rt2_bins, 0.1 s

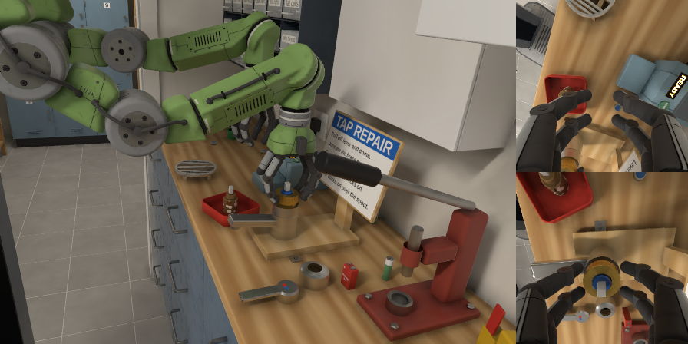R 583 -97 120, 0 0 -100, 99 16 0, 47, tips 19 -31 147, 18 32 147, -18 32 146, -18 -32 147. L 541 122 166, 0 0 -100, 84 54 0, 27, tips 18 21 147, 18 -21 147, -18 -22 147, -18 22 147. Base. Camera 379 -820 477, 17 90 -39, 98 -16 6

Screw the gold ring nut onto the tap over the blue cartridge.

0 128 128 128 128 128 169 159 128 128 128 128 128 128 128 128 128 128 128 128 128 128 128 128 128 128 200 128 128 128 128 128 128 128 128 128 128 128 128 128 128 128
